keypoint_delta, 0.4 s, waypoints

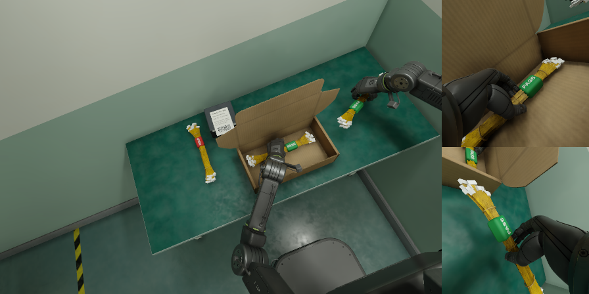R 404 888 543, 20 97 10, -88 13 46, 27, tips 11 19 104, 17 60 106, 4 57 106, -10 51 102, -23 53 91. L 104 980 389, 23 95 21, 3 21 -98, 28, tips 13 -19 104, 17 -63 105, 3 -57 105, -11 -53 102, -23 -55 92. Base. Camera 1002, -13 91 39, 99 14 0

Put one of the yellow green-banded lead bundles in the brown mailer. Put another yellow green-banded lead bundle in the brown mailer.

R482489475486502489514500478t503534487i500481495m500486494r500498499l500500500 L498468483505500497503497508t500503500i500496500m500496500r500497500l500496500 B500500500
